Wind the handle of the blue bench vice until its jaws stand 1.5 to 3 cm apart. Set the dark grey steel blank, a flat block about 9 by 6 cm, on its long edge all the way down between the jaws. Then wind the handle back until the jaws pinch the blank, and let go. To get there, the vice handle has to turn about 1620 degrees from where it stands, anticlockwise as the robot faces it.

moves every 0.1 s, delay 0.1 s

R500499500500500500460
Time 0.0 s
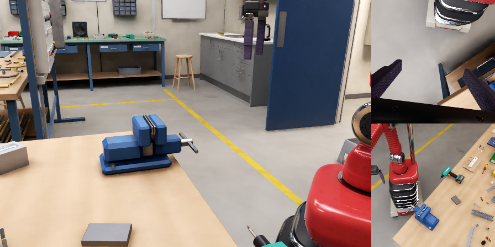C518 R559536537500600500456500410128

R494504494496501503460
R485513484491504508460
R477520478487506511500
R474522475486506512460
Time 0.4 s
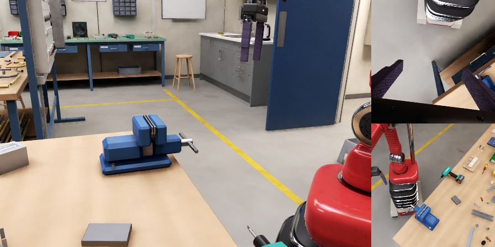C518 R554540533492599491453489413119

R472523474486506512460
R472523474486506512460
R472524474486505512460
R473524474486505512460
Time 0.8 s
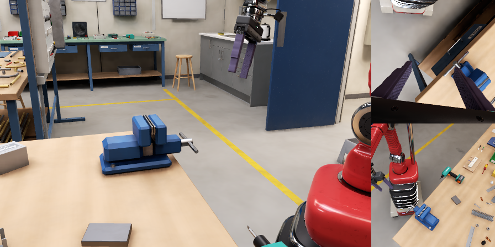C518 R542551522475593472450463422083

R473523475486506512460
R473523476486506512460
R473523476486506512460
R473523476486506512460
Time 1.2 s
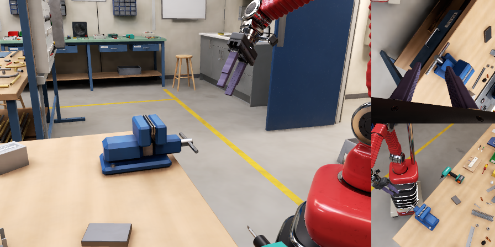C518 R531561511457579457452439437047

R473523476486506512460
R474524477486506512467
R475524477486506512500
R475525478486506512500
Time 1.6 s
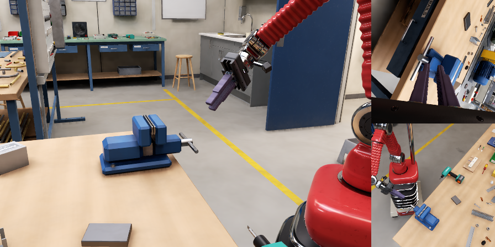C518 R519572501441560446459420456011

R476524481486506512500
R479522483486506512500
R486515488490504509500
R494506495496502505500
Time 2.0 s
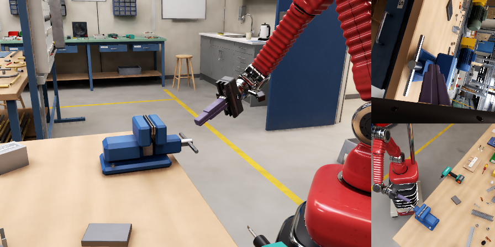C518 R510582493428537442471407477000

hold
hold
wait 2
R501498500
hold
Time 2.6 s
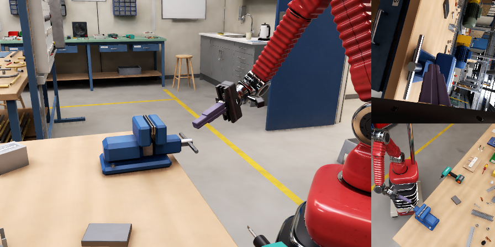C518 R509583492426534442473406479000

R500498499
hold
hold
R499500498
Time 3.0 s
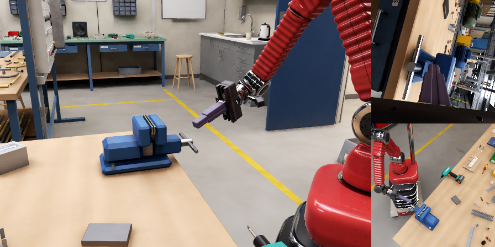C518 R509582492426534442473406478000

R489507485
R480517471
R488530466
R501541472500500500500
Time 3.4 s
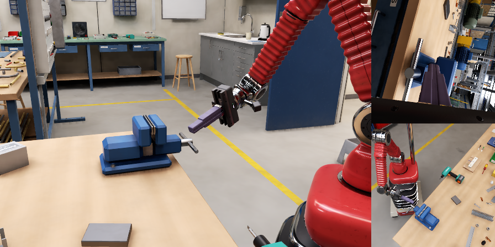C518 R504586486426534442473406479000

R503547491
R498547513
R491534535
R486514547
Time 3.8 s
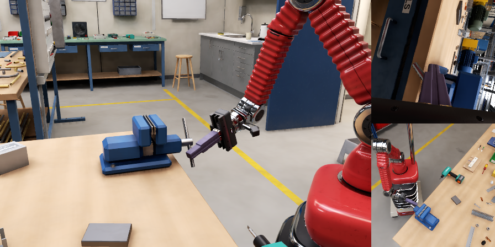C518 R504605481426534441474406479000

R486487547
R488465538
R494451517
R502448494
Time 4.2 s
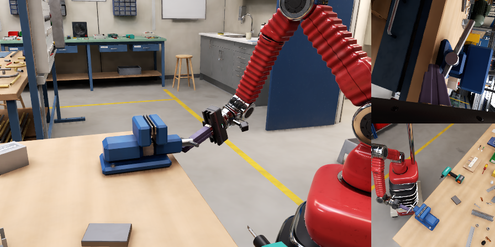C518 R498603500427534441473406479000

R510458471
R515477455
R517503452
R516526458
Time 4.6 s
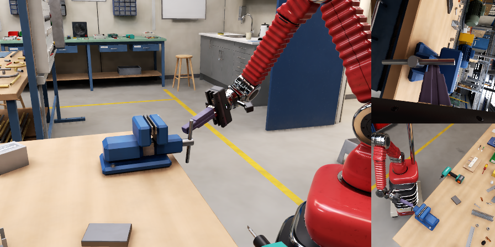C518 R501587490426535442473406478000

R510543478
R502550500
R494543523
R489527540
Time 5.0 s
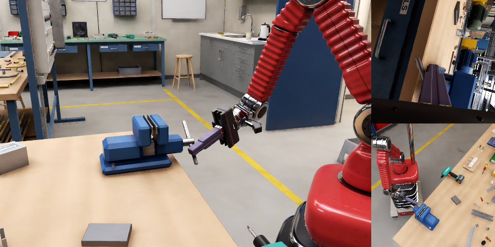C518 R505603480426534442474406479000

R486502548
R486479545
R491458529
R497448509
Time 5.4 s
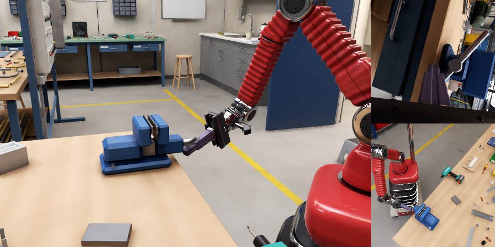C518 R500606498427534441473406479000

R505451484
R512464463
R516488453
R517512453
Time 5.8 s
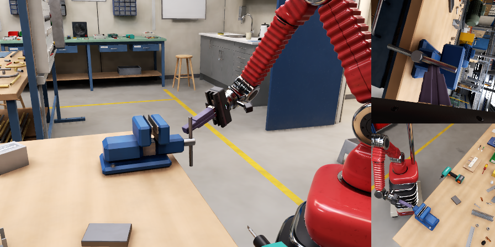C518 R501587493426535442473406478000

R513535466
R507548485
R499548510
R492538531
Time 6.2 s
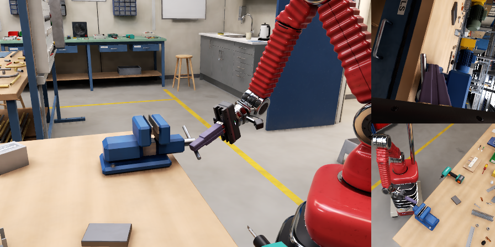C518 R506600480426534442473406479000

R487516545
R485493549
R488469539
R493452522
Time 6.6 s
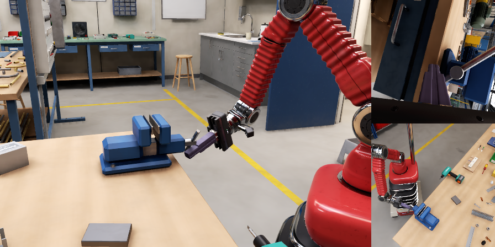C518 R502608496427534441474406479000

R501448497
R508454475
R514474458
R517497451
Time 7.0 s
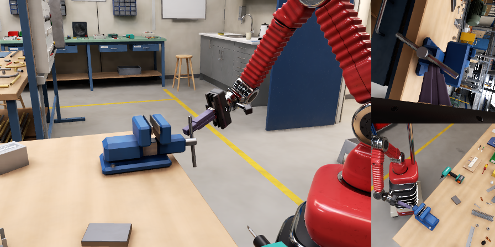C518 R502589497427535442473406478000

R516523458
R512541472
R504549496
R496546519
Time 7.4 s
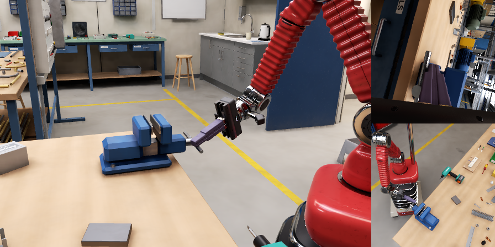C518 R507596480426534442473406478000

R489530538
R486508548
R486481545
R489461534
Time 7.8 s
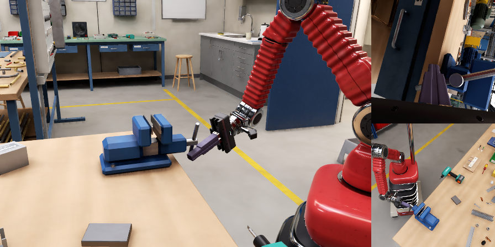C518 R504609494427534441474406479000

R496449511
R504449487
R511462466
R516483453
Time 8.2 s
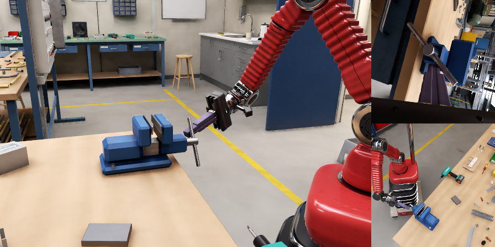C518 R502591499427535442473406478000

R517509454
R515531462
R507546483
R500550506
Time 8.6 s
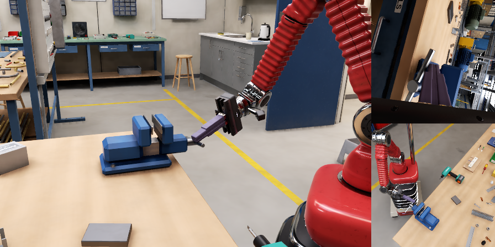C518 R508593481426534442473406478000

R493539529
R487521544
R486495547
R487473542
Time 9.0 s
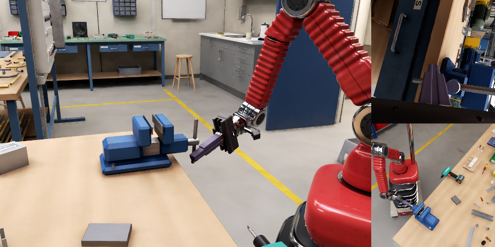C518 R506609491426534441474406479000

R493455524
R499447502
R507453478
R514470459
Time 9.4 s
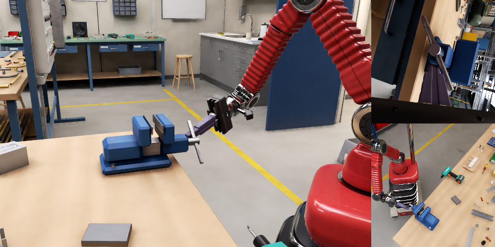C518 R503594501427535442473406478000

R517495452
R516518455
R511539471
R505550491
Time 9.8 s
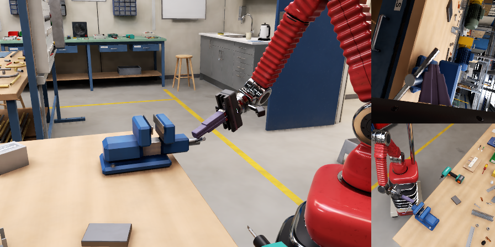C518 R509590484426534442473406478000

R497546517
R490534536
R487510547
R486490547
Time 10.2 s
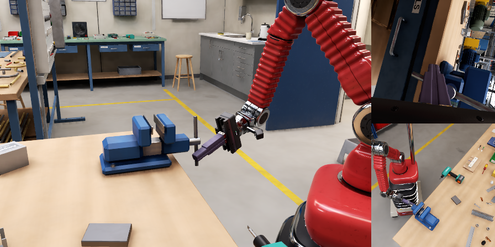C518 R508609488426534441474406479000

R491487530
R496494511
hold
hold
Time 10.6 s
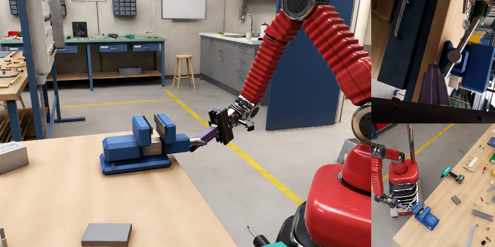C518 R504606501427534441473406478000

R516493509
R530486518500500499500
R526471516498500496500
R513458508497500492540
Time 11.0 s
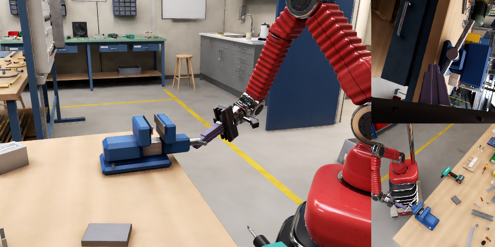C518 R510604505426535442473406479000

R505450502497500489540
R501448499497500489540
R498449496497500489540
R495450492497499489540
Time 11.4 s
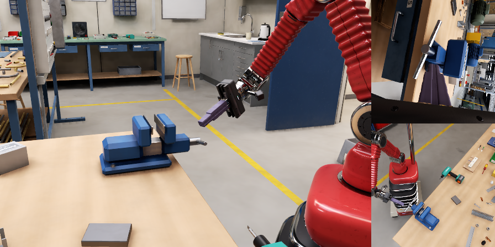C518 R514584507432543441459410483000

R491454484496499490540
R486461475496500490540
R482471466496500490540
R478481460497500490540
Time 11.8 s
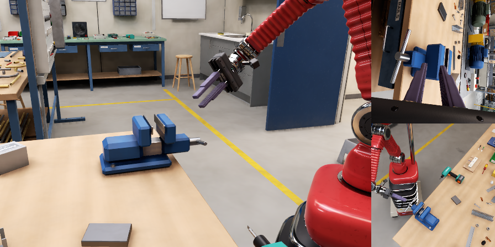C518 R510565501440550438445418486030

R476491457497500490540
R476498455496500489540
R477502455496500489540
R476503455497501490540
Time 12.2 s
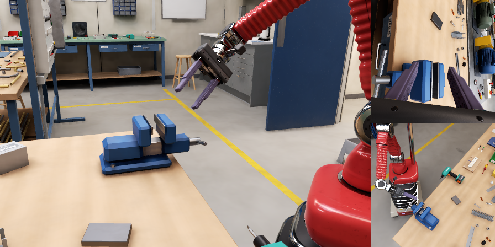C518 R500561482449557436432427489066

R476503455497501490537
R477504454496500490500
R476503455496500490500
R476503455497500490500
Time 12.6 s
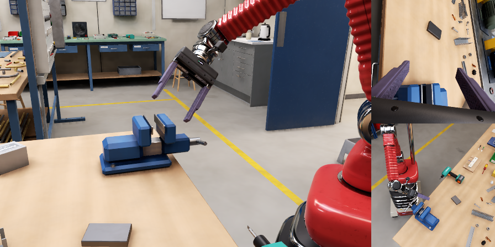C518 R490562462458562433421439493102

R477503455497500490500
R476503455496500490500
R476502455496500490500
R477503455497501490500
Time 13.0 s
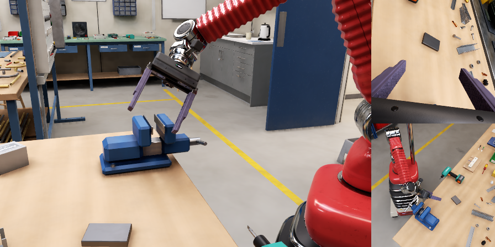C518 R480564442469565430412452495112

R477505454497501490500
R477508455496500490500
R479514457496500490500
R482520459496500490500
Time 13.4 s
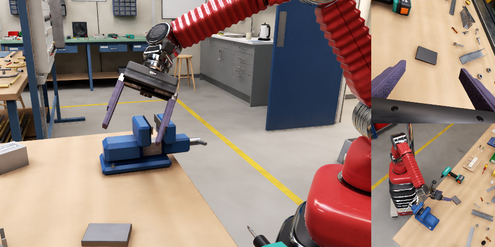C518 R470567422479566428406467497112

R486528462496501490500
R489535467496501490500
R494541473496500490500
R498544479497500490500
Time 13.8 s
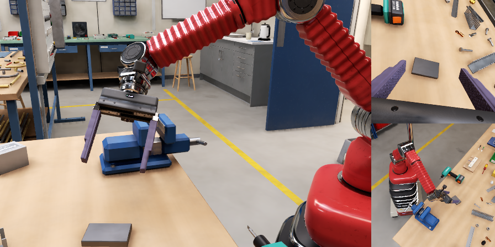C518 R464579406490565425402483499112

R500540485497501490500
R501532490497501490500
R502517494498500494500
R501504498
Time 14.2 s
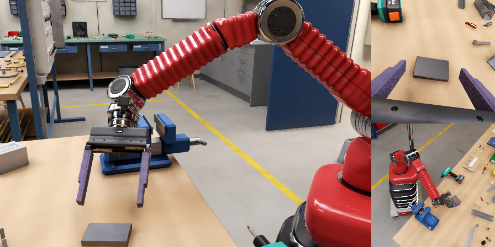C518 R464597398500562422400499500112

hold
R500499500
R501501498
R500509491
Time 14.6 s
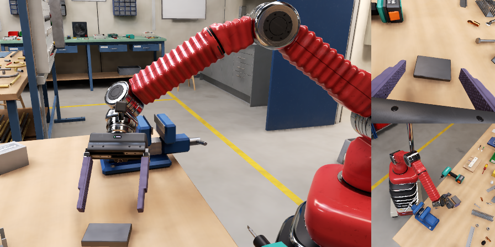C518 R464598398501562421400500499112

R498517484500499500500
R499517482
R499512485
R500507489
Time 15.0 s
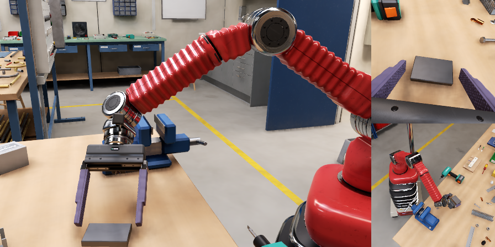C518 R463604392502562421400500498112

R500504492
hold
hold
R501499500500500500460
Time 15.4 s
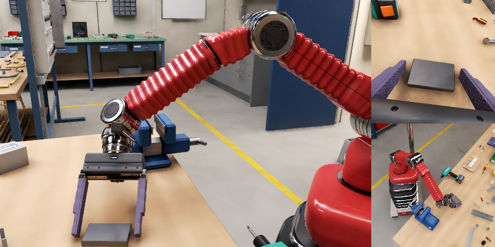C518 R463607389501562421400500498112

R501499500500500500460
R500499500500500500460
hold
hold
R501499500500500500460
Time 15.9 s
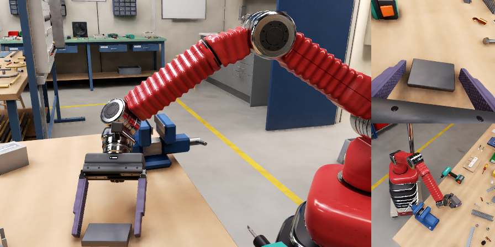C518 R463607389501562421400500498107

R501499500500500500460
R500498500500500500460
R500497500500500500490
R500493500500500500490
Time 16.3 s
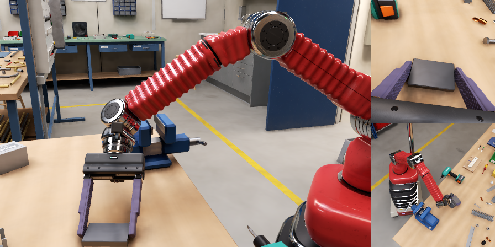C518 R463607389501562421400500498090

R500487500501500500490
R501485501507501499500
R502488503515502498500
R503490506518503498500
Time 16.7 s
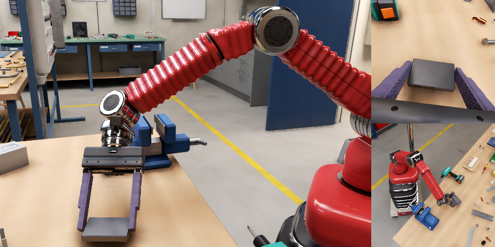C518 R464603389502568426400502499090

R504491509518503498500
R506491511518502498500
R507491513519502498500
R508490516519502498500
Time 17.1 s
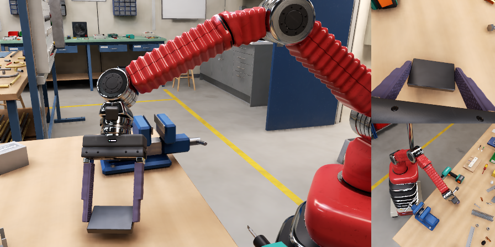C518 R466601393501586448400504504090

R509491518519502498500
R510491519518502497500
R511492520519503497500
R511494520519503498500
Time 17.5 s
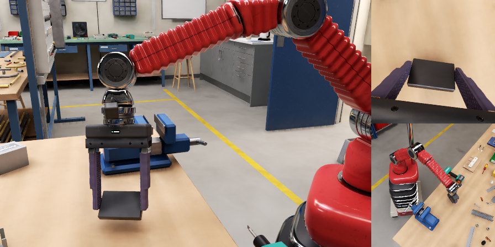C518 R469598402503597474401506509090

R511496521519502498500
R511498521519502497500
R511499521519502497500
R511500520519502497500
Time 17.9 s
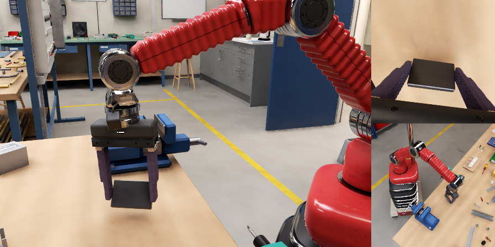C518 R474598410505600502401505514090

R510502519519502497500
R509503517519502497500
R509503516519503498500
R508503514519503498500
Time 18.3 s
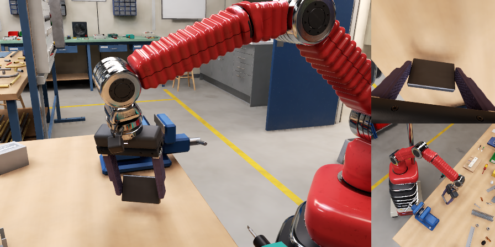C518 R477600419509595529402504519090

R506504512520502497500
R504503508520502497500
R503503506518502497500
R502506503511501498500
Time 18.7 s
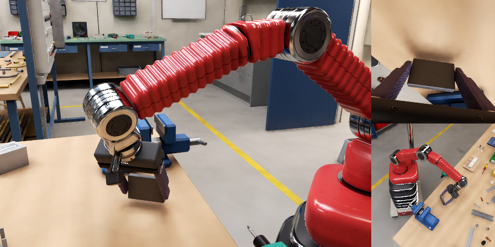C518 R479602423514583554403500524090

R501508501
R501504500501500500500
hold
hold
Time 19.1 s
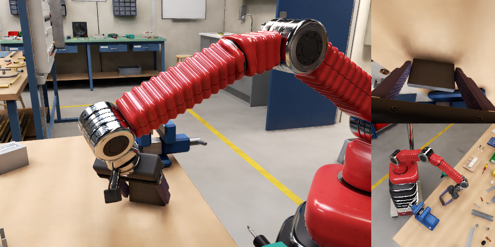C518 R480605424515579560403500524090

R501501500500500500514
hold
hold
hold
hold
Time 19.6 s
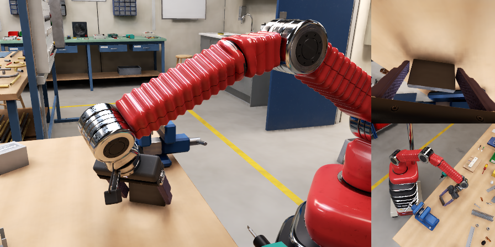C518 R480605424515579560403500524102

hold
R501497500496500501500
R501494500490500503500
R500491501485500505500
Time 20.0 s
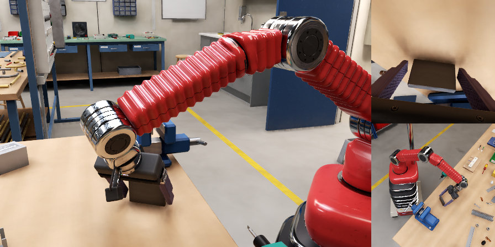C518 R480605424514581556403500524104

R500491501483500505500
R500491501482500504500
R500491501482500504500
R500491501483501505500
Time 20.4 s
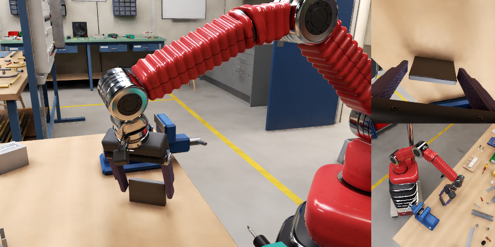C518 R480601424509594534403500524104

R501492501483501505500
R501492501482500504500
R501491500482500504500
R501493500487500503500
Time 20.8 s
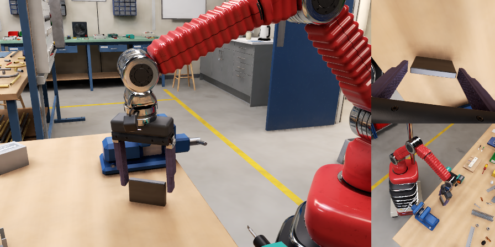C518 R480598425502600509403500524104

R500496500494500502500
hold
hold
hold
R500499499500499500500
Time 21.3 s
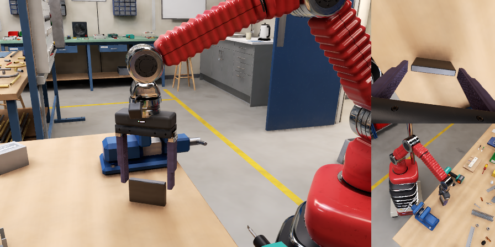C518 R480597425500600500403500525104

R500500499500498500460
R500500499500499500460
R500499500500500500460
hold
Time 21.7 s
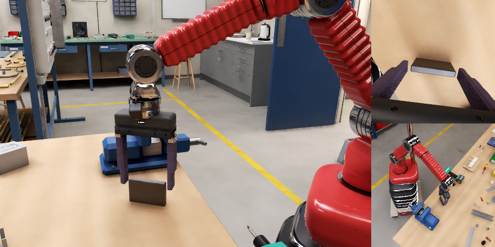C518 R480597424500600500403500523103

R501499500500500500460
R501499500500500500460
R501497500500500500490
R500488500500500500490
R500476500500501500490
